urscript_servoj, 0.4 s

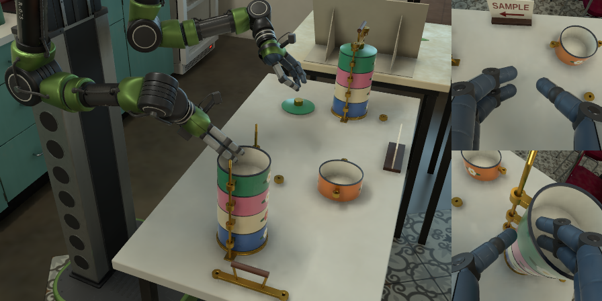R joints -1 -21 123 42 -87 33, 446 -112 215, 72 23 -65, 55 -76 34, 21, tips 0 -20 145, 12 19 146, -12 18 146. L joints 34 -17 119 57 -91 45, 460 300 216, 71 0 -71, 0 -100 0, 22, tips 0 20 146, 12 -19 146, -12 -19 147. Torso joints 712. Base. Camera 845 -969 842, -37 75 -55, 90 44 0
servoj([-0.0115, -0.3698, 2.1477, 0.7296, -1.5134, 0.5835]) # right
rq_move(212) # right
set_thumb([0.000, -0.020, 0.145]) # right
set_index([0.012, 0.019, 0.146]) # right
set_middle([-0.012, 0.018, 0.146]) # right
servoj([0.5945, -0.3035, 2.0685, 0.9901, -1.5900, 0.7925]) # left
rq_move(211) # left
set_thumb([0.000, 0.020, 0.146]) # left
set_index([0.012, -0.019, 0.146]) # left
set_middle([-0.012, -0.019, 0.147]) # left
set_torso([0.712])
set_base([0.000, 0.000, 0.0000])

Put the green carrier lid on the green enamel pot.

servoj([-0.0050, -0.3586, 2.2046, 0.7306, -1.5683, 0.6306]) # right
rq_move(211) # right
set_index([0.012, 0.019, 0.147]) # right
servoj([0.5976, -0.3040, 2.0659, 0.9896, -1.5875, 0.7909]) # left
rq_move(208) # left
set_thumb([0.000, 0.022, 0.146]) # left
set_index([0.012, -0.021, 0.146]) # left
set_middle([-0.012, -0.021, 0.147]) # left
